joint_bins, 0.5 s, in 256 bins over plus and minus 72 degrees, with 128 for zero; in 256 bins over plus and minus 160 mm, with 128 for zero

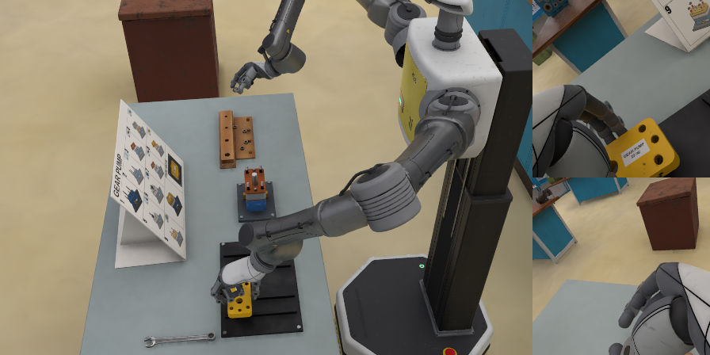R joints 91 80 -112 126 -153 69 12, 600 -377 158, 75 28 -59, 20 -96 -21, 9, tips 17 32 122, 18 69 124, 7 47 80, -11 44 71. L joints 90 76 -120 100 -128 26 -106, 607 389 57, 0 0 -100, -100 -1 0, 53, tips 13 -16 134, 25 -84 135, 7 -84 135, -11 -47 60. Torso joints 766. Base. Camera 555 1336 1279, -2 -75 -66, -100 6 -3

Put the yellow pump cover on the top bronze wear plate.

128 128 128 128 128 128 128 22 128 128 128 128 128 128 128 128 128 128 128 128 136 131 125 132 136 130 122 93 128 128 128 128 128 128 128 128 128 128 128 128 128 128 128 128
